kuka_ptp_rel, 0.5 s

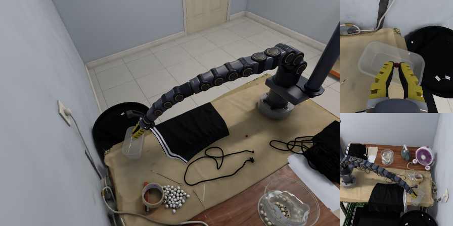R joints 4 32 5 3 6 9 -3, 718 -152 87, 70 -15 -70, -25 -97 -5, 5. Camera 740 438 802, -22 -64 -74, -89 43 -11

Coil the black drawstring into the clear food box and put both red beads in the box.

PTP_REL {A1 2.00, A2 4.62, A3 -1.13, A4 -4.86, A5 0.33, A6 0.49, A7 7.18}
GRIP(0.3)
